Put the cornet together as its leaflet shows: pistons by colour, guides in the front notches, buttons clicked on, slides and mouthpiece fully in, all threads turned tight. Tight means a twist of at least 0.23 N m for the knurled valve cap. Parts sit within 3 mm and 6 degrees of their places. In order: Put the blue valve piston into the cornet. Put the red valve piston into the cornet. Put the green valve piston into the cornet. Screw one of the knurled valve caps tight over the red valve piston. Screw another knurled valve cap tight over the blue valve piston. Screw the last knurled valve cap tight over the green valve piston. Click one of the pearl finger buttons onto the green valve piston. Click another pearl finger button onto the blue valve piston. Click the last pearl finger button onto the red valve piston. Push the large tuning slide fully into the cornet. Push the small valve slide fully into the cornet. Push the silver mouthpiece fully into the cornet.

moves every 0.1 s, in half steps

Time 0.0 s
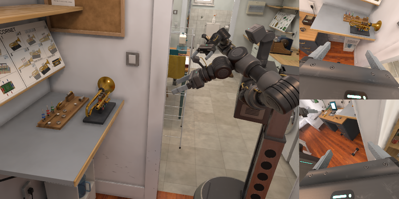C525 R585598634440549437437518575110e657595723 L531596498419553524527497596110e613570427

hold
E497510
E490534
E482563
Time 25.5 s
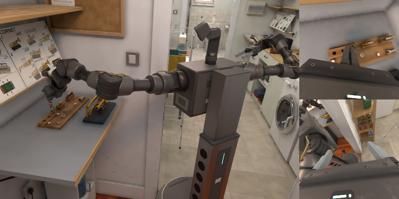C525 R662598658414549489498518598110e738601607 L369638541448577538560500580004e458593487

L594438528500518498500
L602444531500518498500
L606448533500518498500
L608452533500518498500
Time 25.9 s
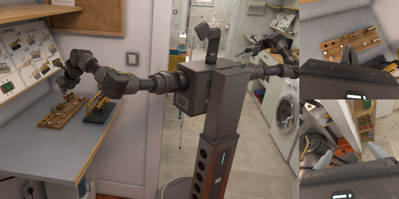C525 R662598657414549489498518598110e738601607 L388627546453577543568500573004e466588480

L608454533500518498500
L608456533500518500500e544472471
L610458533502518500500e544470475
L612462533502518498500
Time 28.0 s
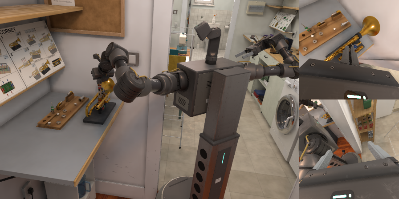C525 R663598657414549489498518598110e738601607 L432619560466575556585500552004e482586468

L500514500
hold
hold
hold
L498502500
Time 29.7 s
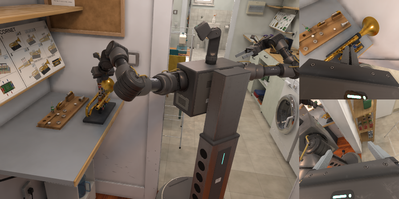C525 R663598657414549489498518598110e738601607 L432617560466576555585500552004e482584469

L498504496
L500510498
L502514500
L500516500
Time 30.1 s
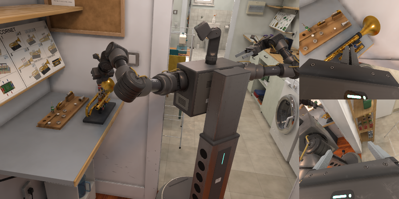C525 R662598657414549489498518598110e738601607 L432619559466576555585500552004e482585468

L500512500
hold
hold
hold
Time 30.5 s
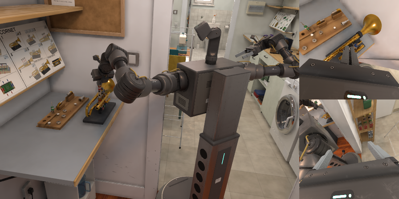C525 R662598657414549489498518598110e738601607 L432621559466576555585500552004e482586468

L500522500
L500546500
L500560500
L500556500
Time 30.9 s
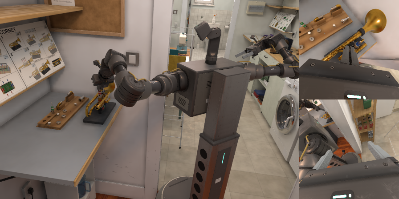C525 R662598657414549489498518598110e738601607 L432629559466576555585500552004e482590467

L500542500
L500530500
L500520500
L500516500
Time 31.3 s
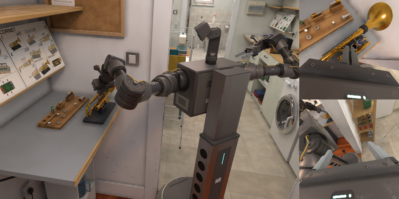C525 R663598658414549489498519598110e738601607 L432634559466576555585500552004e482592466

L500510498
hold
hold
hold
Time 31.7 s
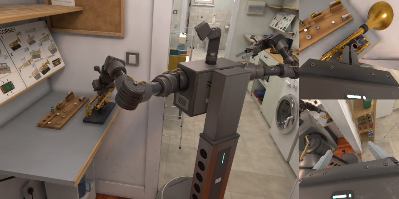C525 R663598658414549489498519598110e738601607 L432635559466576556585500552004e482593466

L500502500498500498512
hold
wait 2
L500500500
hold
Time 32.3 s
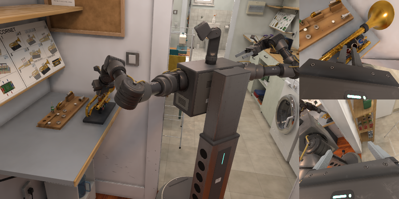C525 R663598657414549489498518598110e738601607 L432635559466577555585500552016e482593466

hold
L496474498e496496504
L488450497500498500530
L457448493498496498500
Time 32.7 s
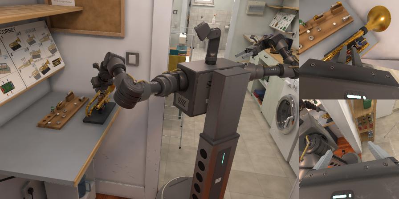C525 R662598657414549489498518598110e738602607 L430630559466577555585500553017e481592467

L423466491496494498500
L393488485496492496500
L381504484496492496500
L379512482496492496500
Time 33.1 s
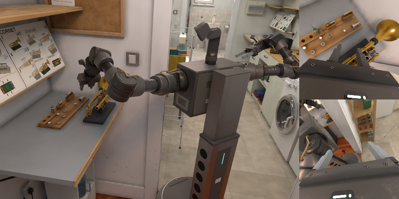C525 R662598657414549489498518598110e738602607 L411627556466579551582499557046e474588473

L381516484496492498500
L383520484496492498500e441506552
L381522484494492498500e438508560
L381526484494492498500e436512566
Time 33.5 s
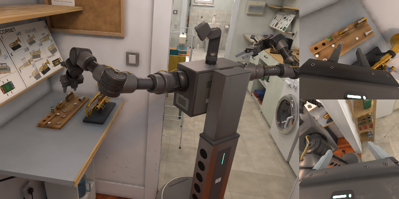C525 R663598657414549489498518598110e738601607 L389631553466581547580499560046e462588484

L383532484494492498500
L403532486496494500500
L425528489496494500500
L441524490496494500500e467514548
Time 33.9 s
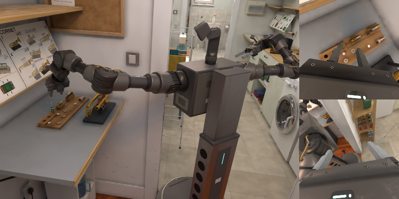C525 R662598658414549489498518598110e738601607 L371636551465583544577499563046e452590496

L451530491496494500500
L462540495498494500500
L476534496498496500500
L488520497
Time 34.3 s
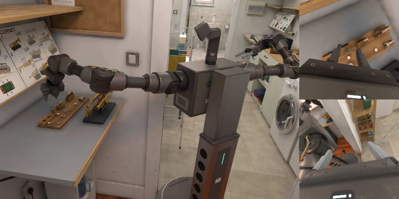C525 R662598658414549489498519598110e738601607 L365643549464584542576500566046e448593502

hold
hold
hold
hold
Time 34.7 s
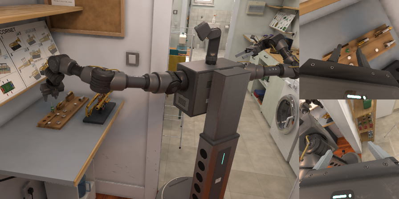C525 R663598658414549489498518598110e738601607 L365643549464584541575500566046e448593502

hold
L500516502500500500482
L500530506
L500538506500500498500
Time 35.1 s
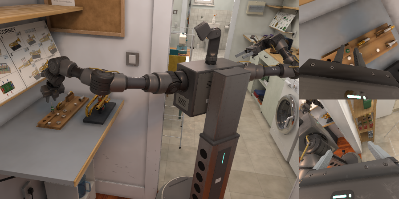C525 R663598657414549489498518598110e738601607 L365647550464584542575500566028e447595502

L498534504
L500526500
L500518500
L502510500
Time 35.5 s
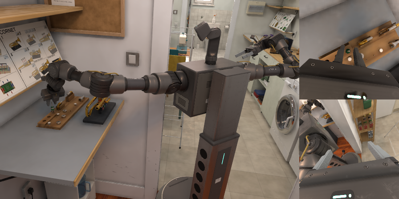C525 R662598657414549489498518598110e738601607 L364651550465584541575499566028e447598502

hold
hold
hold
L500500500500500500472
hold
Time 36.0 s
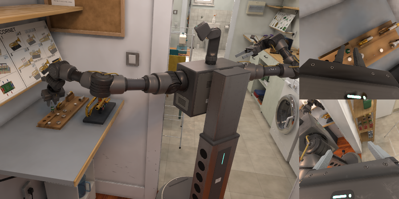C525 R662598657414549489498518598110e738601607 L365652550465584541575499566020e447598502

hold
hold
hold
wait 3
L500468498e502472504
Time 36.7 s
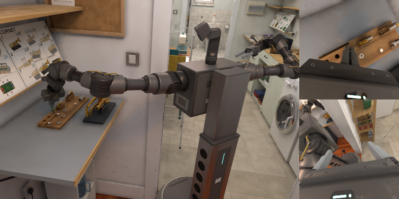C525 R662598657414549489498518598110e738601607 L365652550465584541575500566004e447598502

L504436500500496500500e506450504
L524420506498488500500e519440487
L551428513498482498500e528452470
L573434515498476498500e539452455
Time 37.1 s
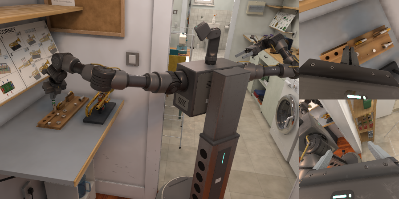C525 R662598658414549489498519598110e738602608 L369640551462584538571500571004e450589500

L587438516500474498500e545444455
L598446520498472498500e549434461
L604450521500472496500e552424472
L606450525500472498500e549426483
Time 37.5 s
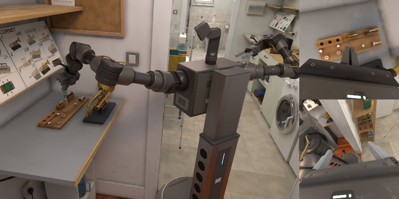C525 R662598657414549489498518598110e738601607 L386629555457585530557500582004e459577492

L606452525500472498500e552418495
L606456525500472498500e548420503
L606458525500472498500e551414513
L606460527500472500500e556408522
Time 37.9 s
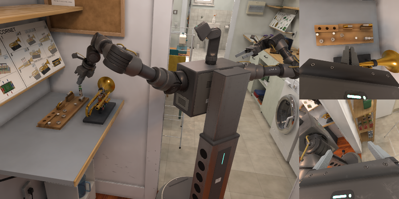C525 R662598657414549489498518598110e738601608 L406620559452585521540500592004e469562491

L608464527500472500500e556408530
L606470525500472502500e550418535
L600480523502474502500e537436538
L575500517502476502500e516458535
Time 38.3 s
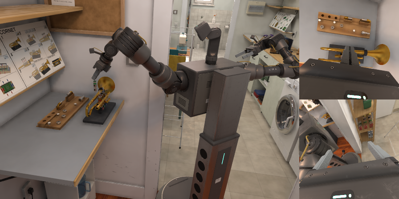C525 R663598658414549489498519598110e738601608 L426614564447584512522500597004e479546497

L545520511502482500500
L518524507500488498500
L504514504
hold
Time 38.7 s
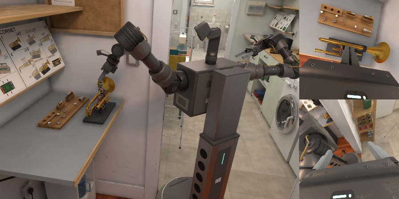C525 R662598658414549489498518598110e738601607 L432617565446584507513500599004e479543502

L502500500
hold
hold
hold
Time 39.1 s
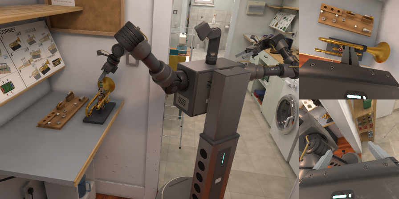C525 R663598657414549489498518598110e738601607 L432617565446584507513500599004e479543502

hold
hold
L500504500500500502500
L500510500
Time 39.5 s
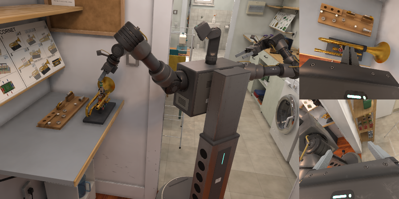C525 R662598657414549489498518598110e738601607 L432617565446584507513500599004e478543502

L500516500
L498516500
L500510500
hold
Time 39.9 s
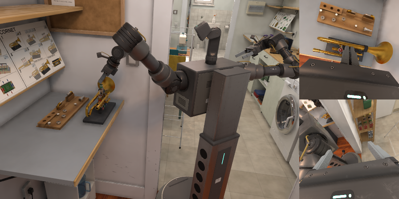C525 R662598657414549489498518598110e738601607 L432620565446584507513500599004e477544503

L500500500
hold
hold
L500524500
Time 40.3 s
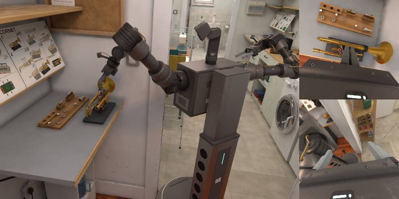C525 R662598657414549489498518598110e738601607 L432621565446584507513500599004e477544503

L500546500
L500560500
L498556500
L500542500e479516509
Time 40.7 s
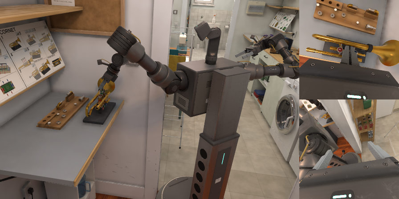C525 R662598657414549489498518598110e738601607 L432631565446584507514500599004e471548505

L500530500e491502509
L500520500e501494508
L500514500e503490508
L500508500e502494504
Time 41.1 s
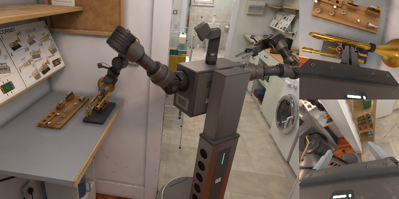C525 R662598658414549489498519598110e738602608 L432635565446584507514500599004e470548507

Le500496502
hold
hold
hold
L500502500500500500512
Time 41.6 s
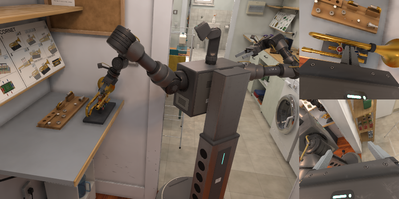C525 R663598657414549489498518598110e738601607 L432635565446584507513500599004e470547507

hold
hold
hold
hold
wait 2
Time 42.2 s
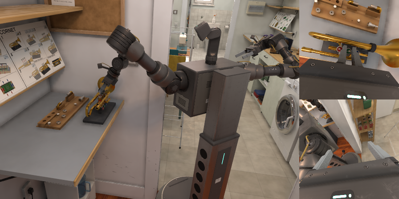C525 R663598657414549489498518598110e738601607 L432635565446584507513500599016e470548507

hold
hold
L498466498506492496500
L494434496513478491531
L473426488527452484500
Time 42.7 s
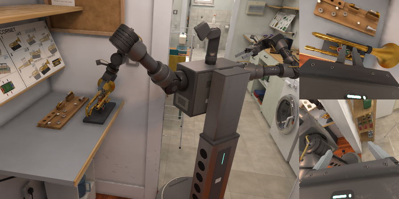C525 R662598658414549489498519598110e738601608 L431628565448585507504494600027e473546504

L452448477536428476500
L424488467540414471500
L403522460540410469500
L397550457536408470500
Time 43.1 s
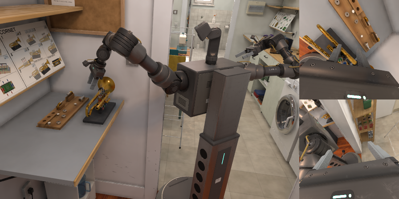C525 R663598658414549489498519598110e738601607 L417626558462592506448474581047e472549501

L399560455532404472500
L407566458526404472500
L411570462522402474500
L413578462518400473500
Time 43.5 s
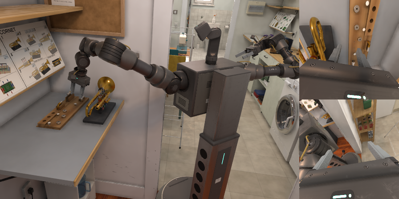C525 R663598657414549489498518598110e738601607 L399639550478597503407478528047e460560506

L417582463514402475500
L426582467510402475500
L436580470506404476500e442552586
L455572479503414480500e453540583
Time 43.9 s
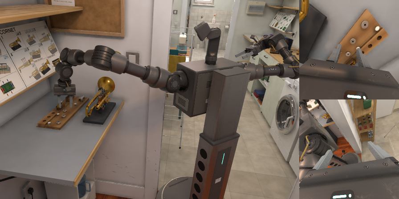C525 R662598657414549489498518598110e738601607 L385654544494600501407495464047e448571519

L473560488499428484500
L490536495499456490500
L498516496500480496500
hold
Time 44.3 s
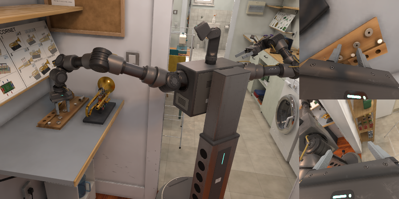C525 R662598658414549489498518598110e738601607 L383661543500600499420500440047e443577528

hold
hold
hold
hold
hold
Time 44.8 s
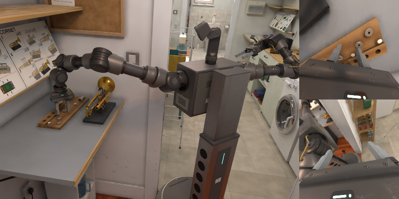C525 R662598658414549489498519598110e738601607 L383660543500600499419500441047e443577528

hold
L489488483
L478480467
L473492462
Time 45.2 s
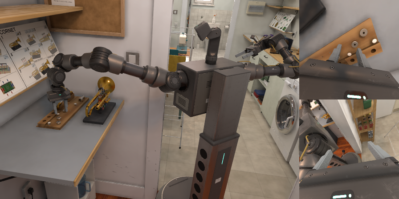C525 R662598658414549489498519598110e738601607 L380658539500600500419500441047e443577529

L480512471
L489520483
hold
hold
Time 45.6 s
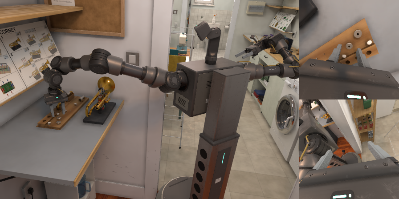C525 R662598657414549489498518598110e738601607 L378661536500600500419500441047e442579530

L500498500
hold
hold
L500500500502500500500
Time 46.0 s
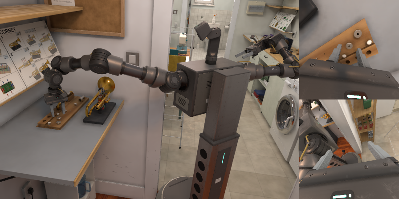C525 R662598657414549489498518598110e738601607 L378661536500600499419500441047e442579530

hold
hold
L500514500500500500488
L500528498
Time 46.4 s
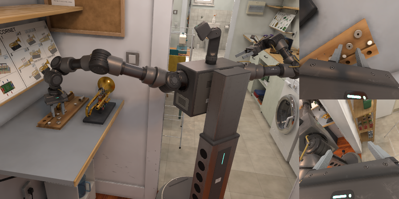C525 R663598657414549489498518598110e738601607 L378662536500600500419500441035e441579530

L500532498
L500524498
L500512500
L502504500
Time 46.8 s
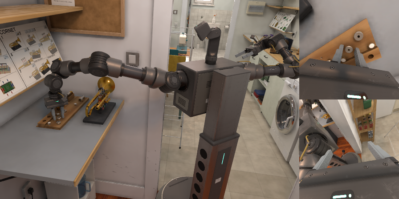C525 R662598657414549489498518598110e738601607 L378666536500600500419500441035e441582529

hold
hold
hold
L500500500500500500465
L500500500
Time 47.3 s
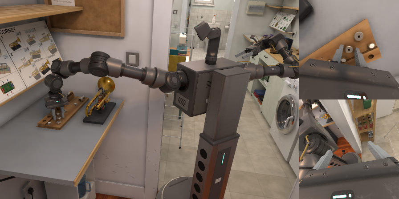C525 R662598657414549489498518598110e738601607 L378666536500600500419500441031e441582528

hold
hold
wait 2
L508474503500496500500
L523448509500492500500
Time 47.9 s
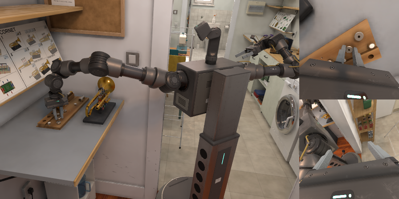C525 R662598657414549489498518598110e738601607 L379665536500600500420500440022e441581528

L545426521500488500500e532442464
L568420528498486500500e543426455
L582420533498484500500e553414456
L586426530500484500500e553420460
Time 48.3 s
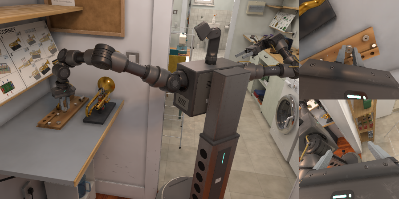C525 R662598657414549489498518598110e738601607 L390651541499600500425499433022e449568520

L588432532500484498500e554428466
L588434534500484498500e554434472
L589436536500484498500e555434482
L593438538500484498500e557436484
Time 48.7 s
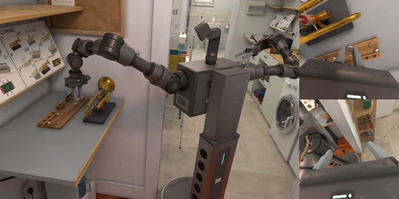C525 R662598657414549489498518598110e738602608 L406638547499600500433499426022e459555514

L597440538500484498500e553446482
L597444540502484498500e549458481
L591454538502484498500e541470481
L582466533500484498500e531480484
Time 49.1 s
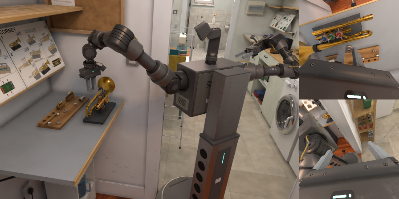C525 R663598657414549489498518598110e738601608 L424627554499600500441499419022e469547510

L560492526500486498500e511496487
L537514518500490498500e497508490
L517520509
L504512504
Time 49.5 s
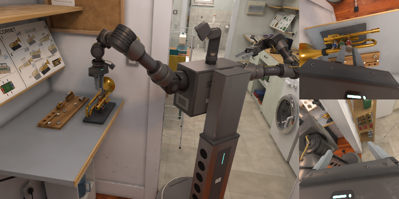C525 R663598658414549489498519598110e738601608 L433628558499600500447499415022e470547508

hold
hold
hold
hold
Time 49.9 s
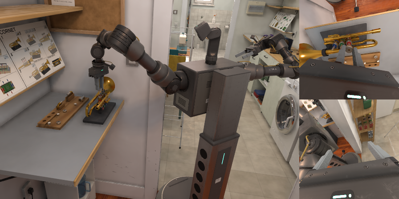C525 R663598658414549489498519598110e738601607 L433628558500600500447499415022e470547508

hold
L502510498500498498500
L504520500
L504526500
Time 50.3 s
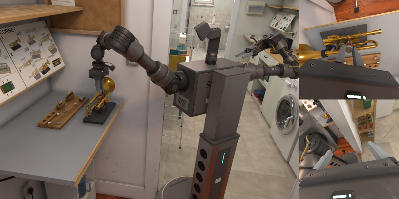C525 R663598657414549489498518598110e738601607 L433630558500600500448500415022e469548508

L500526500
L500528500
L500530500
L500526500502500500500
